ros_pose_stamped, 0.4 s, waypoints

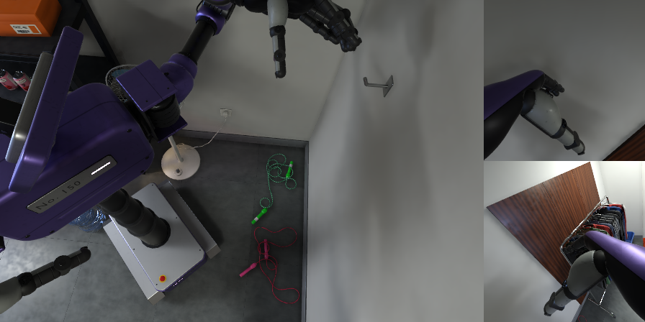R 530 -46 1705, 30 84 -46, 94 -35 -3, 168, tips 26 -18 216, 37 182 218, 7 183 219, -22 184 213, -49 181 180. L 376 688 1747, 88 -21 -43, -29 -95 -13, 168, tips 26 18 216, 37 -182 218, 7 -183 219, -22 -184 213, -49 -181 180. Camera 701 188 2328, -33 26 -91, 63 78 0
right_pose: {position: {x: 0.5295, y: -0.0459, z: 1.7054}, orientation: {x: -0.706, y: -0.479, z: -0.419, w: 0.309}}
right_gripper: {position: 0.1680}
right_thumb: {thumb_x: 0.0261, thumb_y: -0.0185, thumb_z: 0.2162}
right_index: {index_x: 0.0369, index_y: 0.1823, index_z: 0.2183}
right_middle: {middle_x: 0.0069, middle_y: 0.1831, middle_z: 0.2193}
right_ring: {ring_x: -0.0220, ring_y: 0.1838, ring_z: 0.2128}
right_little: {little_x: -0.0491, little_y: 0.1807, little_z: 0.1800}
left_pose: {position: {x: 0.3764, y: 0.6881, z: 1.7474}, orientation: {x: 0.830, y: -0.159, z: 0.533, w: 0.026}}
left_gripper: {position: 0.1680}
left_thumb: {thumb_x: 0.0263, thumb_y: 0.0185, thumb_z: 0.2162}
left_index: {index_x: 0.0369, index_y: -0.1823, index_z: 0.2183}
left_middle: {middle_x: 0.0070, middle_y: -0.1829, middle_z: 0.2193}
left_ring: {ring_x: -0.0219, ring_y: -0.1840, ring_z: 0.2127}
left_little: {little_x: -0.0491, little_y: -0.1808, little_z: 0.1800}

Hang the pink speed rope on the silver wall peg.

left_gripper: {position: 0.1651}
left_index: {index_x: 0.0329, index_y: -0.1823, index_z: 0.2183}
left_middle: {middle_x: 0.0070, middle_y: -0.1489, middle_z: 0.2163}
left_ring: {ring_x: -0.0219, ring_y: -0.1660, ring_z: 0.2147}
left_little: {little_x: -0.0491, little_y: -0.1768, little_z: 0.1820}
